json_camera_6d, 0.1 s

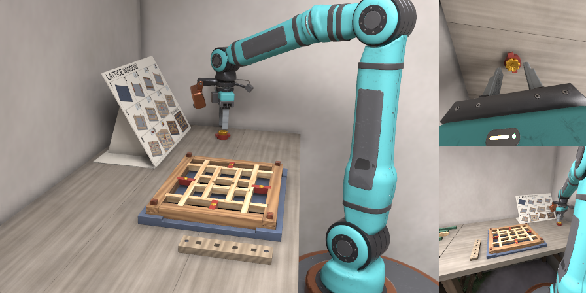R 13 -79 1509, -4 94 32, 17 33 -93, 45. Camera 1264, 4 -95 -32
{"arm": {"position": [0.013, -0.079, 1.509], "rotation": [0.984, -0.019, 0.175, 0.171, 0.327, -0.929], "gripper": 0.045}}

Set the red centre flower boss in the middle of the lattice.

{"arm": {"position": [0.012, -0.064, 1.515], "rotation": [0.984, -0.019, 0.175, 0.171, 0.326, -0.930], "gripper": 0.045}}
